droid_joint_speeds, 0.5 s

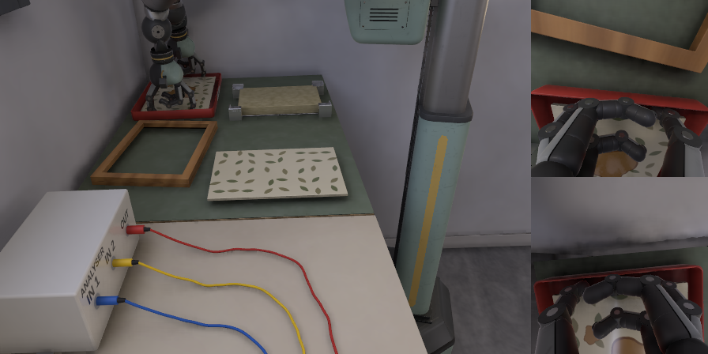R joints 93 3 -133 43 -70 19 -62, 699 -222 32, 6 -27 -96, -97 -26 1, 90, tips 0 -54 145, 23 -22 97, 0 53 147, -23 -22 97. L joints 91 10 -111 65 -69 12 -16, 618 58 23, -1 -6 -100, 95 30 -3, 89, tips 0 55 145, 23 22 98, 0 -52 147, -23 22 98. Torso joints 760. Base. Camera 33 1106 497, 24 -82 -52, -96 -26 -4

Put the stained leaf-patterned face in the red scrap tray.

[-0.07, -0.07, -0.09, -0.13, 0.00, 0.00, -0.03, 0.29, 0.000, 0.000, 0.000, 0.000, 0.000, 0.000, 0.000, 0.000, 0.000, 0.000, 0.000, 0.000, 0.00, -0.02, -0.04, -0.04, -0.05, 0.00, -0.01, 0.29, 0.000, 0.000, 0.000, 0.000, 0.000, 0.000, 0.000, 0.000, 0.000, 0.000, 0.000, 0.000, -0.001, 0.000, 0.000, 0.000]
